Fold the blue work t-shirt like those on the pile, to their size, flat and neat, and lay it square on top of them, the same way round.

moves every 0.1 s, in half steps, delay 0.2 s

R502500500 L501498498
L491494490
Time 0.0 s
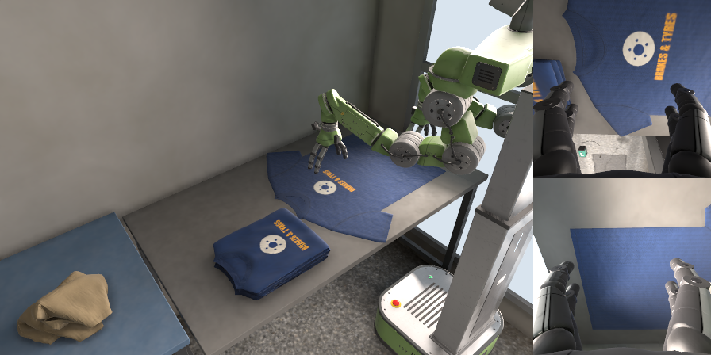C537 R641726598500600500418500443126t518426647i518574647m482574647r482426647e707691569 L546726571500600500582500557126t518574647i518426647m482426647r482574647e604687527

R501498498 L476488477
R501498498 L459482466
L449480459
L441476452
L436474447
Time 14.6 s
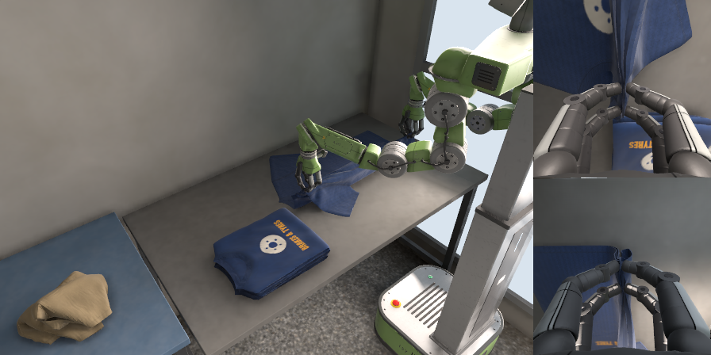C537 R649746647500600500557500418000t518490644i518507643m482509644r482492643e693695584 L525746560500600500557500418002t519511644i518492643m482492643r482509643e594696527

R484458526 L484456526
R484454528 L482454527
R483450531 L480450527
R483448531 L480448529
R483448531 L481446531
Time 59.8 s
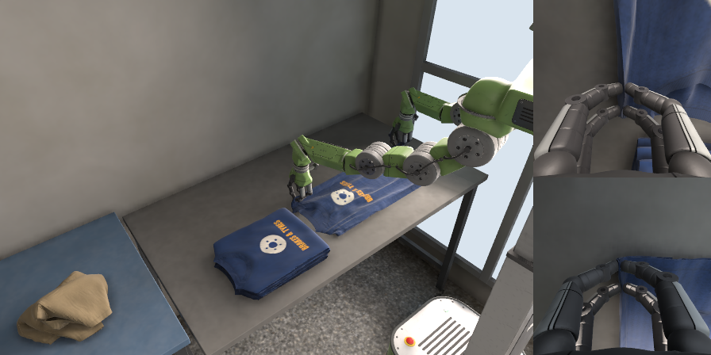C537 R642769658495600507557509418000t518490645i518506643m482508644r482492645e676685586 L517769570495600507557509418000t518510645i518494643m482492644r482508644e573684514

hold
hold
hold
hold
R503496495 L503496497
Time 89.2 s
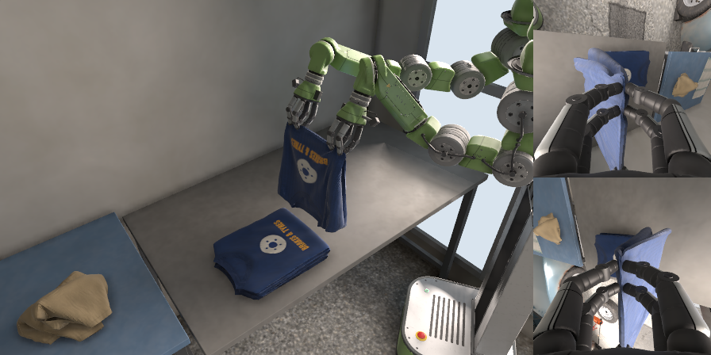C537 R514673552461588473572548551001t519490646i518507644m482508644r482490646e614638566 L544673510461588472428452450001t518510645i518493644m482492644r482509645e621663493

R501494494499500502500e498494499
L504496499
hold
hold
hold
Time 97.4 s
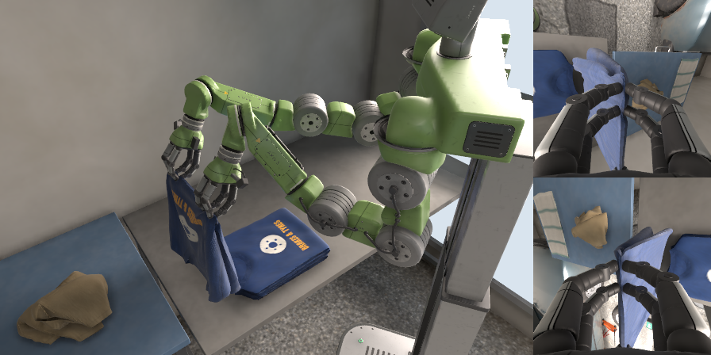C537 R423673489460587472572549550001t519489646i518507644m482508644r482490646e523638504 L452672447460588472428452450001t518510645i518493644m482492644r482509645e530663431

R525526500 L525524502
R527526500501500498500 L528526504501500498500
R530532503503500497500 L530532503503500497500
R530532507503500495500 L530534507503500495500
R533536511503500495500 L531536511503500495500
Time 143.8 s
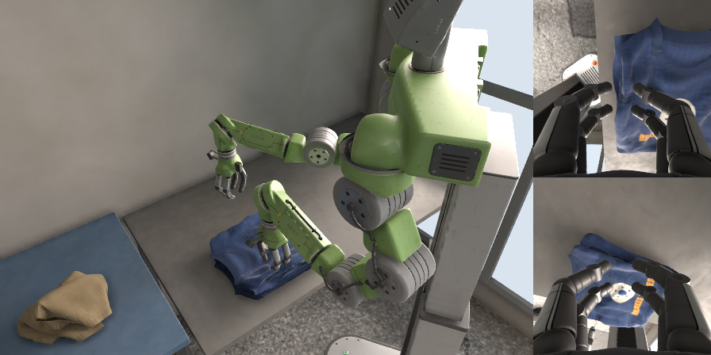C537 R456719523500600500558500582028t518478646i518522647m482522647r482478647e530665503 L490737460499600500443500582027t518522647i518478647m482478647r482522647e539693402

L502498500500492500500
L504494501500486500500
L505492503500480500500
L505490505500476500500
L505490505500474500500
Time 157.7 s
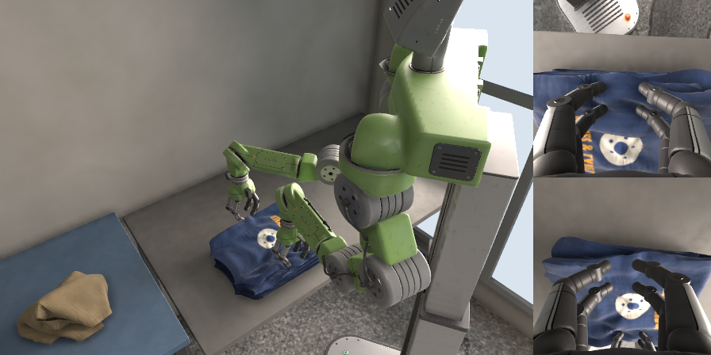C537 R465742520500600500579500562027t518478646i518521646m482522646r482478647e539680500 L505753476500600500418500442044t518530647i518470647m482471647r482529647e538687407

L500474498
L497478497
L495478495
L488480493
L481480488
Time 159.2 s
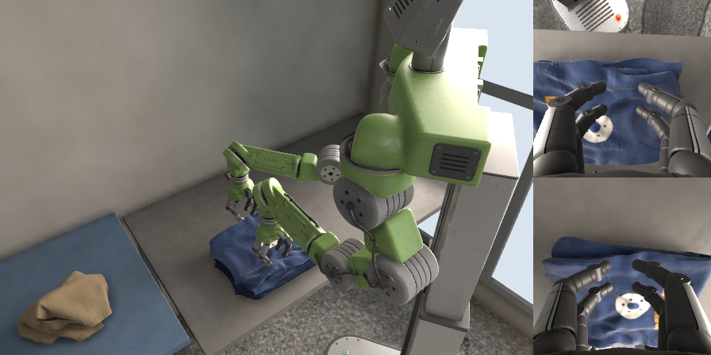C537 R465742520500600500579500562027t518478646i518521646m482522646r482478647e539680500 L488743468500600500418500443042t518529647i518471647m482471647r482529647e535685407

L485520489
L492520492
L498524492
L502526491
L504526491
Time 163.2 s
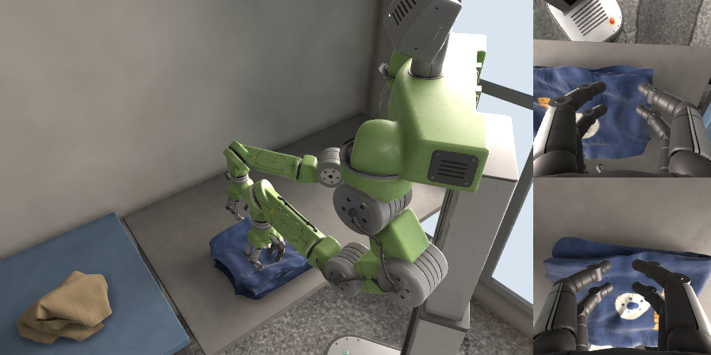C537 R465742520500600500579500562027t518478646i518521646m482522646r482478647e539683500 L484736459500600500418500443043t518529646i518470647m482470647r482529647e537686403

Re499504502 Le497506503
Re499502502 Le497504503
hold
Re499502502 Le499500502
hold
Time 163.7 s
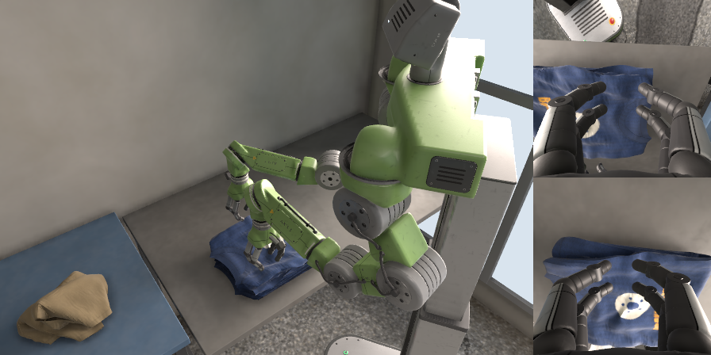C537 R465742520500600500579500562027t518478646i518521646m482522646r482478647e539685500 L484736459500600500418499443043t518529646i518470647m482470647r482529647e537687404

hold
hold
hold
Re499500502 Le499502502
hold
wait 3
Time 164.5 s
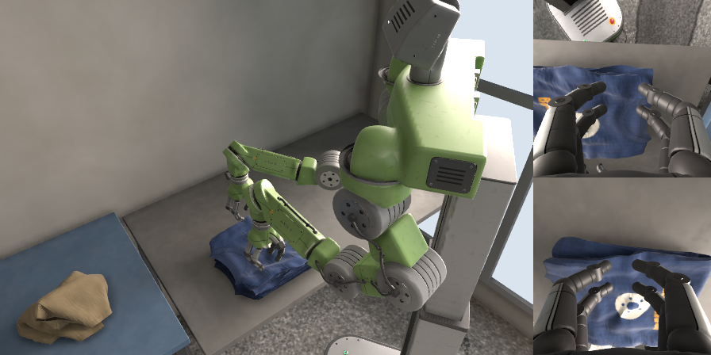C537 R464742520500600500579500562027t518478646i518521646m482522646r482478647e539685500 L484736459500600500418499443043t518529646i518470647m482470647r482529647e537687404

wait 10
R500496498500506500500t500495500i500505500m500505500r500495500 L501496498
R495494495500514498500t500489500i500511500m500510500r500489500 L501494498
R492492494499518496500t500485500i500516500m500515500r500485500 L501494498
R492492494497520497500t500484500i500517500m500516500r500483500 L501494498
R492490492497522497500m500512500 L501492498
R492490492497524497500 L501490498
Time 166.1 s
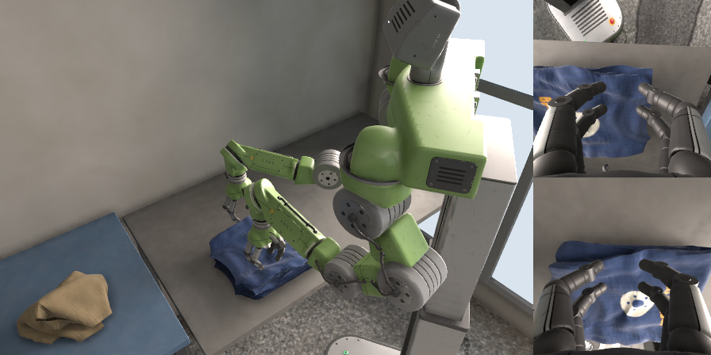C537 R463741519502600499585499552058t518463646i518536647m482536647r482464647e536684500 L484735459500600500418499443043t518529646i518470647m482470647r482529647e537687404

R490490492499526496500r500498500 L501490498
R489490490499528496500 L501490498
R488490491497530497500 L501490498
R488490491497532495500 L501488498
R488488491497532495500 L501488496
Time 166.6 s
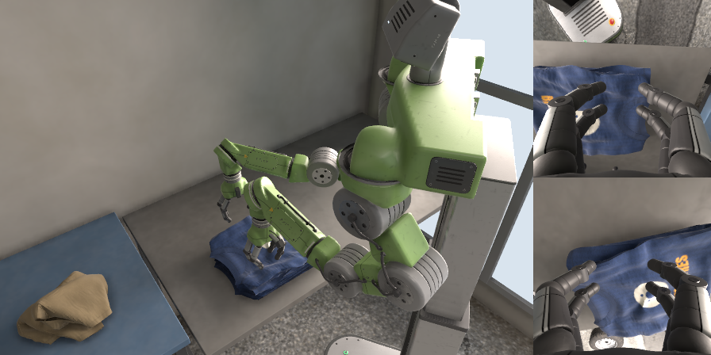C537 R460739517505600496595496530069t518457646i518543646m482543647r482457647e532682501 L484733458500600500418500443043t518529646i518470647m482470647r482529647e537686404

R487490489497532495500 L501488496
R487490489497532495500 L501490498
R485490489497534495500 L501488498
R485490489499534496500 L503488497
R485492489499536496500 L503488495
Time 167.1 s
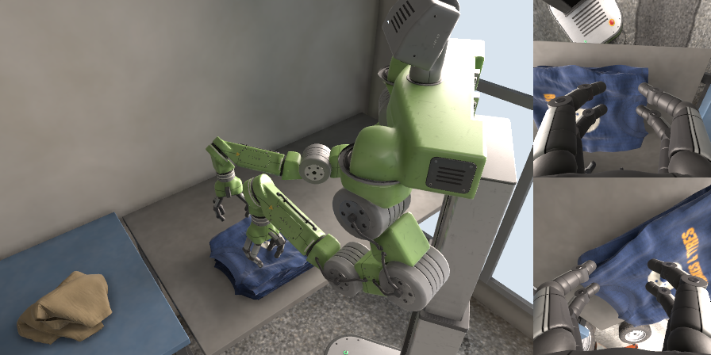C537 R456737514509599491600491501069t518457646i518543646m482543647r482457647e526679502 L484730457500600500418499443043t518529646i518470647m482470647r482529647e537684403

R485492487497536495500 L501488496
R485492487497534495500 L501486496
R485492489497534495500e486492501 L501488498e497504503
R485492489496534493500 L501488498
R485492489498532490500 L501488498
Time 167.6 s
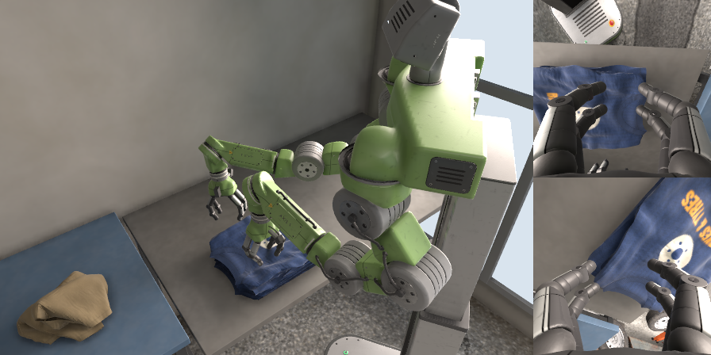C537 R452735511510599487595486470069t518457646i518543646m482543647r482457647e521676502 L484727457500600500418499443043t518529646i518470647m482470647r482529647e537683403

R485492489500532490500 L501488498
R487496487498530490500 L501490496
R487494489498530492500 L501490496
R486494491498528492500 L501490498
R488494491500528492500 L503490497
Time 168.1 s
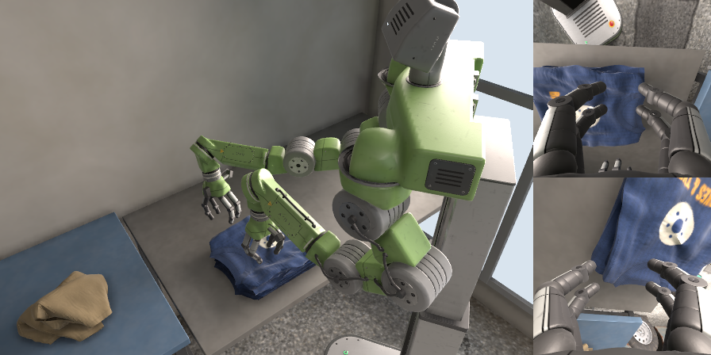C537 R447734508514597481581478445069t518457646i518543646m482543647r482457647e514672503 L484724456500600500418499443043t518529646i518470647m482470647r482529647e537682403

R488494491498526492500 L503490497
R488496491498524492500 L501490498
R490496492498522492500 L501490498
R492496492501522494500 L501492498
R492496492499520496500 L501494498
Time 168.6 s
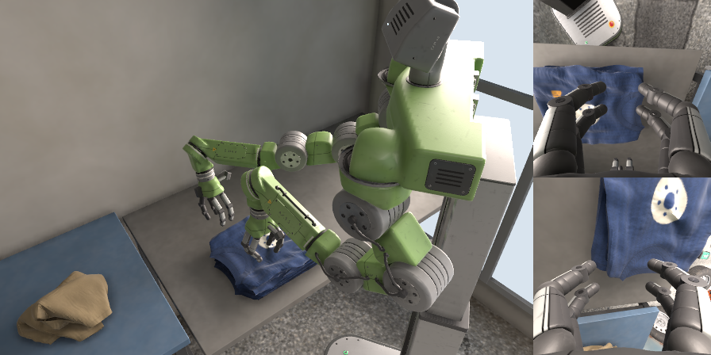C537 R444733506517596477564471429069t518457646i518543646m482543647r482457647e508667504 L484722456500600500418500443043t518529646i518470647m482470647r482529647e537681403

R494498493499516496500 L501494498
hold
R502498500
R502498500500500500500
hold
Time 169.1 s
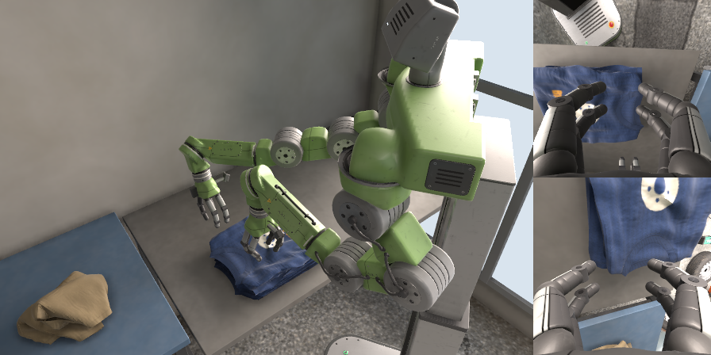C537 R442733504518595475555469422069t518457646i518543646m482543647r482457647e506664504 L484721455500600500418499443043t518529646i518470647m482470647r482529647e537680403

hold
hold
hold
R506498501 L504498501
hold
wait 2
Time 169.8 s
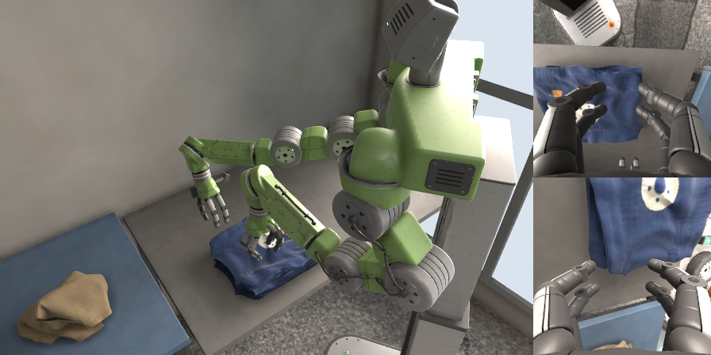C537 R442733504518595475555469422069t518457646i518543646m482543647r482457647e506664504 L484721455500600500418499443043t518529646i518470647m482470647r482529647e537680403

R504502499e498496500 L502504500e495520505
R504516499e500508500 L502516500e495532505
R504532499e498530500 L502532500e497542503
R504546499e498546500 L502546500e499548502
R502546500e498550500 L502548500e499550502
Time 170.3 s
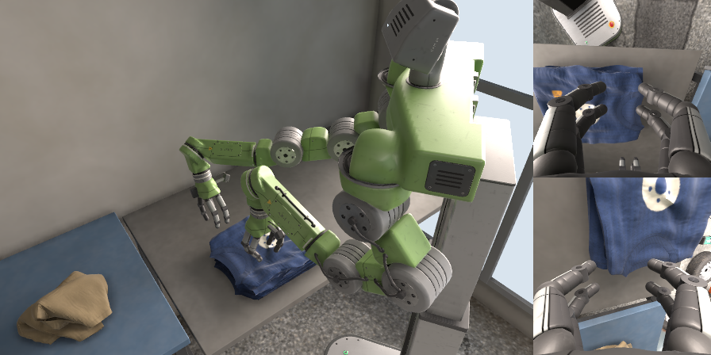C537 R442735504518595475555469422069t518457646i518543646m482543647r482457647e506667504 L484723455500600500418499443043t518529646i518470647m482470647r482529647e536686404

R502540500e498542500 L502540500e499542502
R504524499e500524500 L504526499e499526502
Re502506500 Le499510502
hold
L502500500
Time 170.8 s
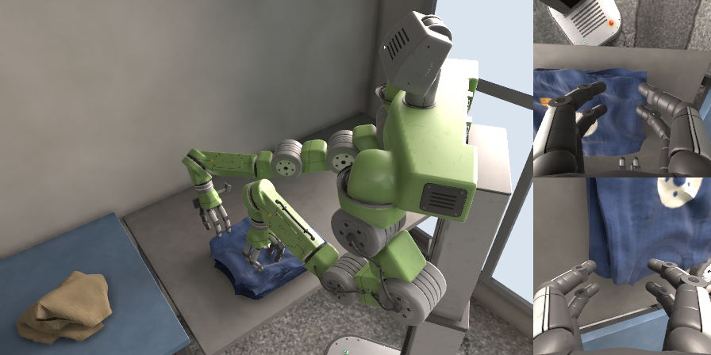C537 R442745505518595475555469422069t518457646i518543646m482543647r482457647e506676504 L484733455500600500418500443043t518529646i518470647m482470647r482529647e536694404

R504500499
hold
R504502499
R504506499
R504510499
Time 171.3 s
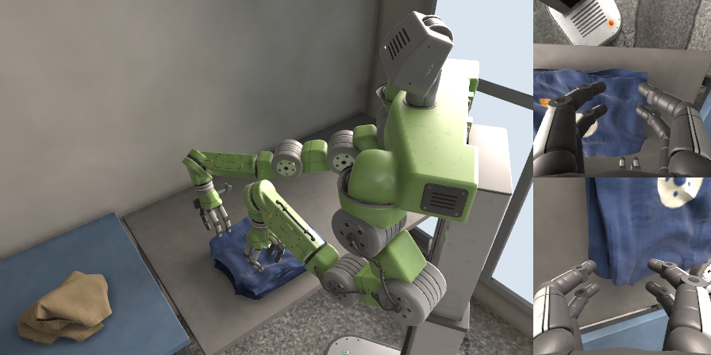C537 R442745504518595475555469422069t518457646i518543646m482543647r482457647e506676504 L484733456500600500418499443043t518529646i518470647m482470647r482529647e536694404

R506514499
R505516497
R507520494
R507518494
R509520494
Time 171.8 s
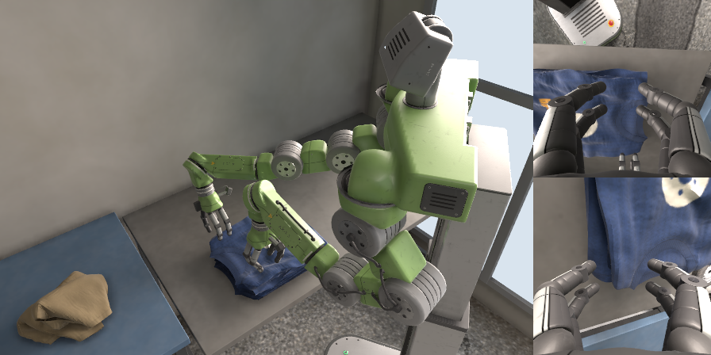C537 R442749504518595475555469422069t518457646i518543646m482543647r482457647e506677504 L484733455500600500418499443043t518529646i518470647m482470647r482529647e536694404

R511518493
R510514491
R510514491
R510512491
R508508492
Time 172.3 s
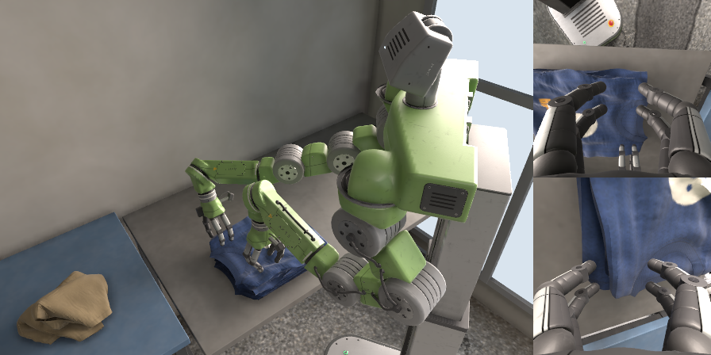C537 R444754502518595475555469422069t518457646i518543646m482543647r482457647e508681503 L484733456500600500418499443043t518529646i518470647m482470647r482529647e536694404

R506504492
R508502492
R508500492
R510500491
R510498489
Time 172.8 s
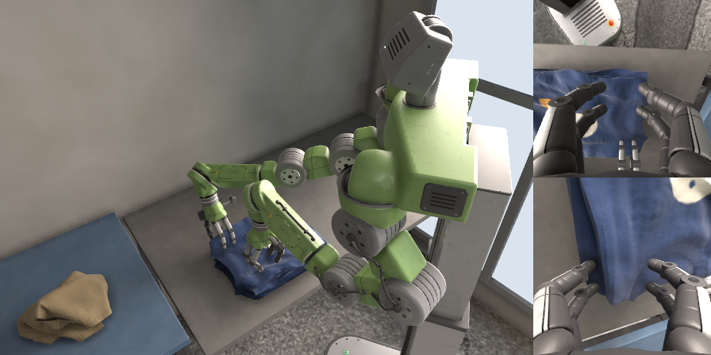C537 R445756501518595475555469422070t518456646i518543646m482543647r482456647e509683502 L484733456500600500418499443043t518529646i518470647m482470647r482529647e536694404

R512498489
R510496491t500502501
R508496492
R508496492
R510498491t500502500
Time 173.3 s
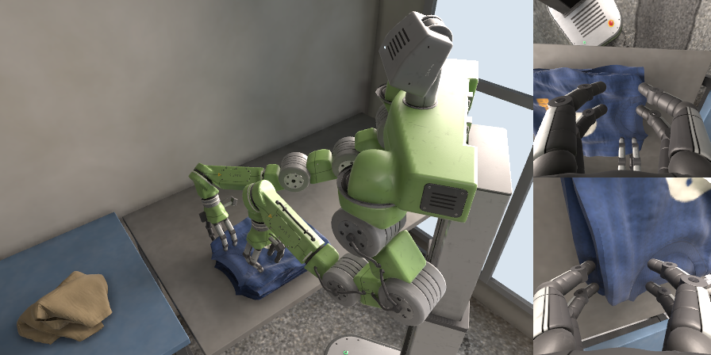C537 R447755499518595475555469422070t518456647i518543646m482543647r482456647e511686501 L484733455500600500418500443043t518529646i518470647m482470647r482529647e536694404

R510498491
R510498489t500502499
R508498490
R506498492
Rt500502500
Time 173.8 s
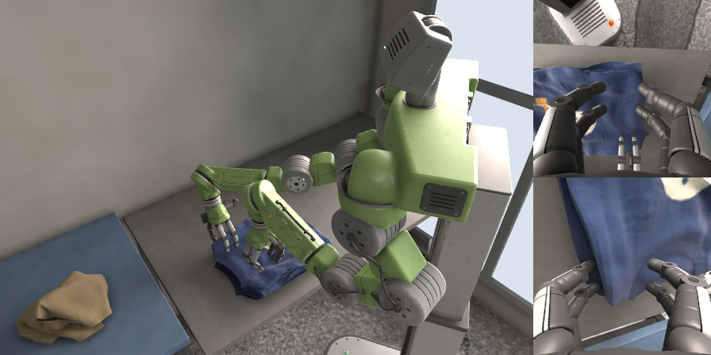C537 R448755496518595475555469422070t518457647i518543646m482543647r482457647e513688500 L484733456500600500418500443043t518529646i518470647m482470647r482529647e536694404

Rt500503500
R504498499
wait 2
L509500494
L516504488
L521508483
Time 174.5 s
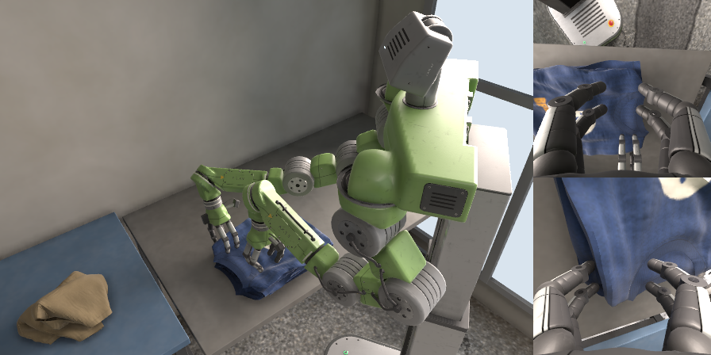C537 R449755496518595475555469422070t518457646i518543646m482543647r482457647e514689499 L484733455500600500418499443043t518529646i518470647m482470647r482529647e537694403

L523510482
L525512482
L525514482
L524518480
L524520480
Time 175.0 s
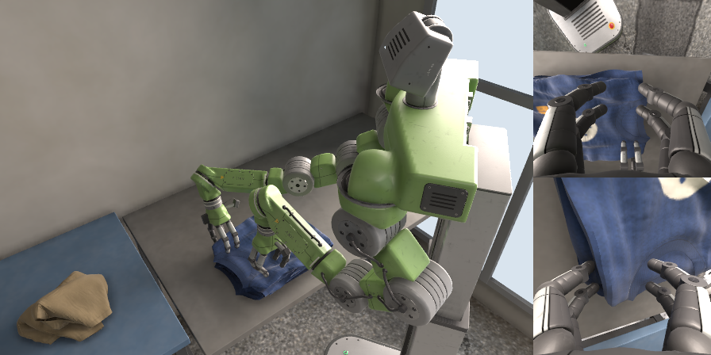C537 R449755496518595475555469422069t518457646i518543646m482543647r482457647e514689499 L489736451499600500418499443043t518529646i518470647m482470647r482529647e542696398

Rt501502500 L525522482
L525524484
L525528484
L525530484
L522534487
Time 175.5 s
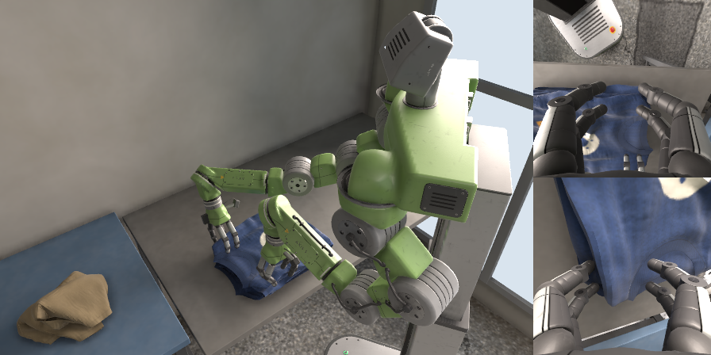C537 R449755496518595475555469422069t519457646i518543646m482543647r482457647e514688499 L495742447499600500418499443043t518529646i518470647m482470647r482529647e547700392

L520536489
Rt499502501 L515538492
L509536496
L505536497
Rt500502500 L503534497
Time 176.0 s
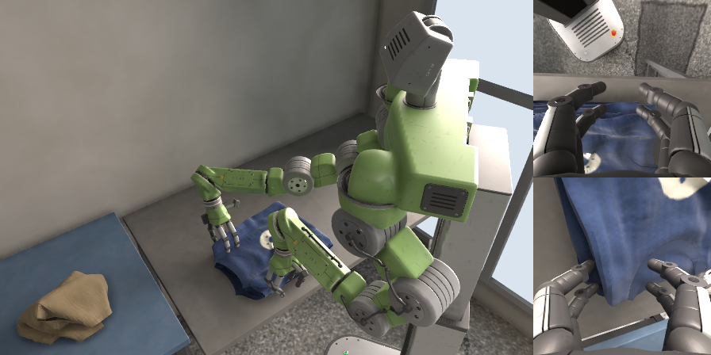C537 R449755496518595475555469422069t519457647i518543646m482543647r482457647e514688499 L499751444500600500418499443043t518529646i518470647m482470647r482529647e551704388

L503534497
Rt500502499 L502532500
L502528500
Re498496500 L502526500e500518500
L502524500
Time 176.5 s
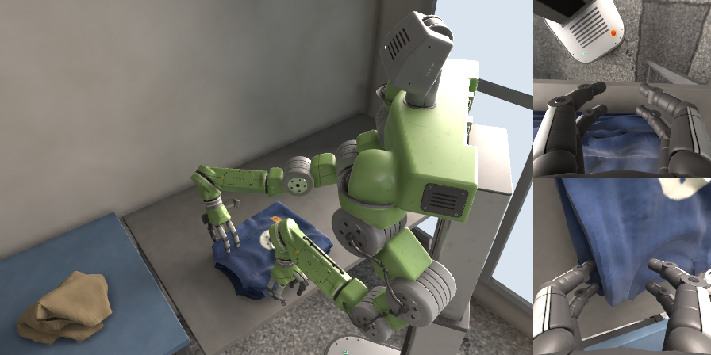C537 R449755496518595475555469422069t518457647i518543646m482543647r482457647e514688499 L500760444500600500418500443043t518529646i518470647m482470647r482529647e552707387

Rt500501500 L502520500
L502512500
hold
hold
hold
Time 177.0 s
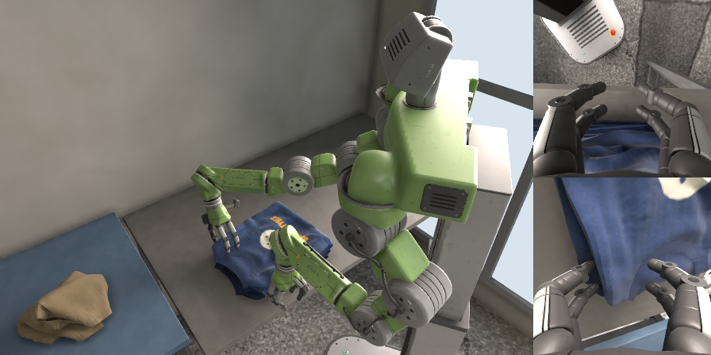C537 R449755496518595475555469422069t518457646i518543646m482543647r482457647e514688499 L500765444500600500418499443043t518529646i518470647m482470647r482529647e552710387

L499500504
L496500509
L493498512
L493498514
L493498512
L495498512
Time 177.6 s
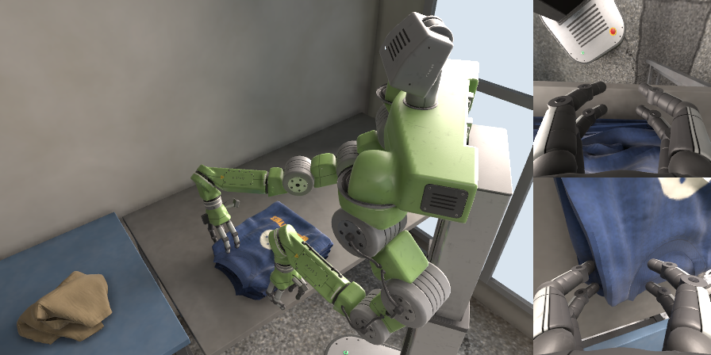C537 R449755496518595475555469422069t518457646i518543646m482543647r482457647e514688499 L498765445500600500418499443043t518529646i518470647m482470647r482529647e550710389

L496498509r500499500
L496498507r500499500
Rt501503500 L493498506
L491498506
L491498506
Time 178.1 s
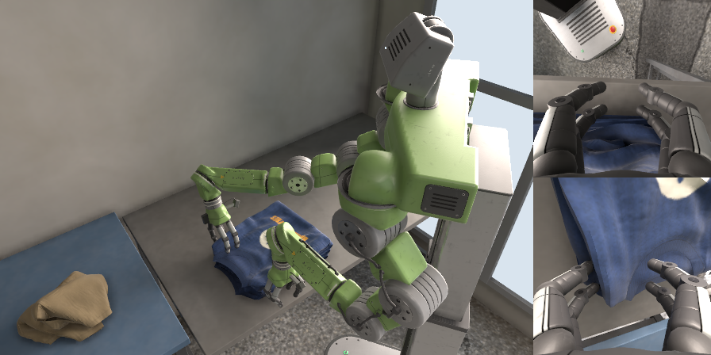C537 R449755496518595475555470422071t518456646i518543646m482543647r482457647e514688499 L497765447500600500418499442043t518529646i518470647m482470647r482529647e549710391

Rt500504500 L491498506
L491498506
L491498506
Rt499505500r500503499 L489498507
L489498507
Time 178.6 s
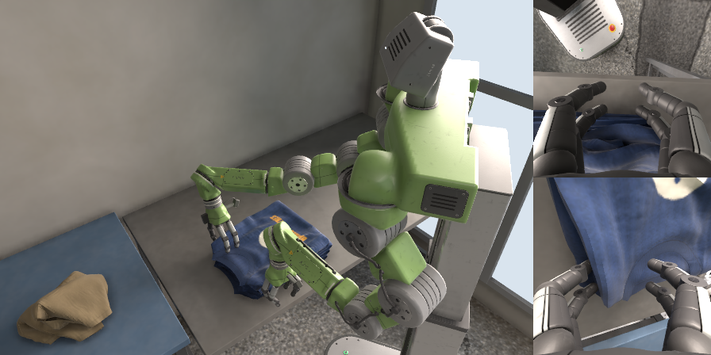C537 R448754496517595475555470422071t519456646i518543646m482543647r482455647e513688499 L495765448500600500419499442043t518529646i518470647m482470647r482529647e547710392

L489498507r500501500
Rt500504500r500505500 L489498507
L489498507r500501500
L491498506
Rt500501500 L491498506
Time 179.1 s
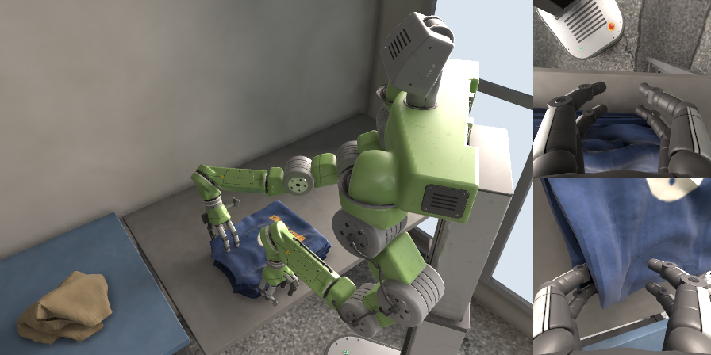C537 R448754496517595475555470422067t518459646i518543646m482543647r482457646e514688499 L492765449500600500419499442043t518529646i518470647m482470647r482529647e546711394

Rt500500501r500502501 L491498506m500501500
hold
Rt500499500
Rr500501501 L499498502
hold
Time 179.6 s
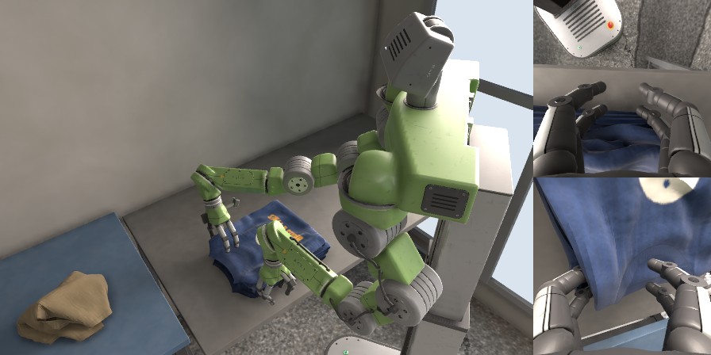C537 R448754496517595475555470422069t518458647i518543646m482543647r482458647e514688499 L491765449500600500418500442043t518529646i518470647m482471647r482529647e545711395

hold
R508502498r500501500
R507502496
R507502494
R509500494
Rt501500500
R507502496
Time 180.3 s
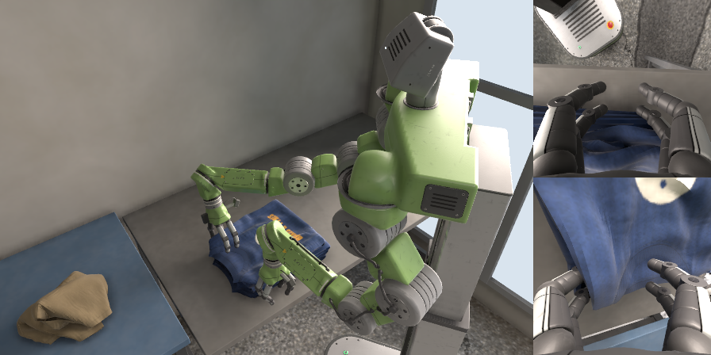C537 R449754495517595475555470422069t518457647i518543646m482543647r482458647e514689499 L490765449500600500418500443043t518529646i518470647m482471647r482529647e545711395

hold
Rr500501500
Rt499500500r500500499
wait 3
R504496499t500501500r500501501
R504490499
